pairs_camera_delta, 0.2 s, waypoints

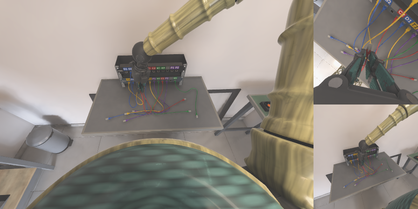R -103 -97 663, -18 53 83, 88 -28 37, 12. Base. Head -3 54. Camera 674, 0 -59 -81

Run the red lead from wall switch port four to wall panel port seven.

position x=+43 y=-44 z=+26 rotation rx=+1.7 ry=+6.7 rz=+12.4 grip=-12 | base forward=+0 left=+0 turn_left=+0.0
